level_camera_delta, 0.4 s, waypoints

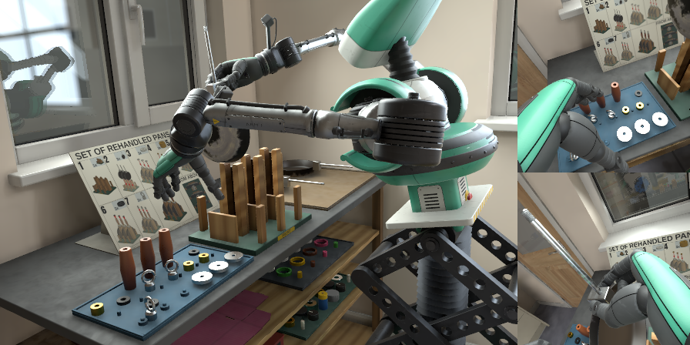R -112 74 1174, -51 44 -74, -83 -3 56, 7, tips 18 31 124, 17 62 125, 6 45 63, -10 42 56, -22 42 51. L -141 257 891, 24 91 35, 83 -1 -55, 96, tips 15 12 123, 21 -106 124, 4 -106 125, -13 -107 122, -28 -104 102. Base. Camera 490, -1 25 97, 100 6 0

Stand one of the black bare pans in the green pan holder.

R521638527528501482493t505529488i503472487m500499500r500500500l501499501 L500500500 B500500500
